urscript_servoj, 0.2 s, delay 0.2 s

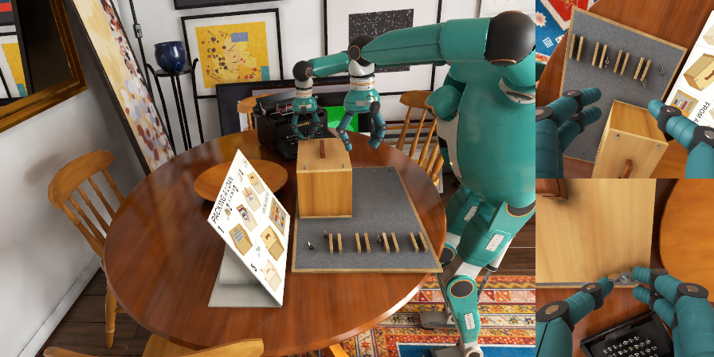R joints 89 35 -67 59 85 -91 40, 590 -131 211, 0 -1 -100, 100 3 0, 19, tips 0 -21 146, 12 15 147, -12 16 147. L joints 120 81 -103 105 -67 82 58, 440 293 336, 0 0 -100, 97 25 1, 49, tips 0 34 146, 12 -33 146, -12 -33 146. Torso joints 480. Base. Camera 567 1273 736, 11 -89 -44, -99 -8 -9
servoj([1.5600, 0.6164, -1.1756, 1.0368, 1.4763, -1.5908, 0.6956]) # right
rq_move(216) # right
set_thumb([0.000, -0.021, 0.146]) # right
set_index([0.012, 0.015, 0.147]) # right
set_middle([-0.012, 0.016, 0.147]) # right
servoj([2.0861, 1.4052, -1.7973, 1.8312, -1.1758, 1.4239, 1.0036]) # left
rq_move(155) # left
set_thumb([0.000, 0.034, 0.146]) # left
set_index([0.012, -0.033, 0.146]) # left
set_middle([-0.012, -0.033, 0.146]) # left
set_torso([0.480])
set_base([0.000, 0.000, 0.0000])

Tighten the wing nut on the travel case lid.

servoj([1.5448, 0.6203, -1.1488, 1.0540, 1.4582, -1.6050, 1.1149]) # right
rq_move(218) # right
set_thumb([0.000, -0.018, 0.146]) # right
set_index([0.012, 0.017, 0.148]) # right
servoj([2.0866, 1.4043, -1.7972, 1.8313, -1.1757, 1.4241, 1.0047]) # left
rq_move(154) # left
set_base([0.000, 0.000, -0.0002])
